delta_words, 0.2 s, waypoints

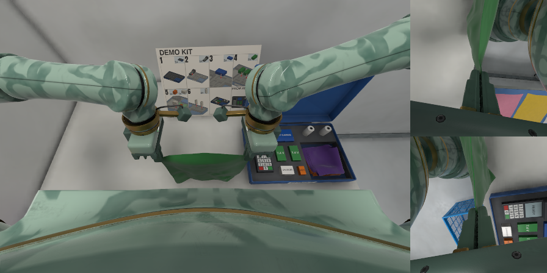R 116 407 151, 0 97 -23, -2 23 97, 2. L -125 406 147, 0 97 -23, 2 -23 -97, 1. Base. Head 0 63. Camera 670, 0 89 45, 100 0 0

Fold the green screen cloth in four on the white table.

R down 10 away 16 tipaway 0 close 2 L down 10 away 15 tipaway 0 close 1 B500500500
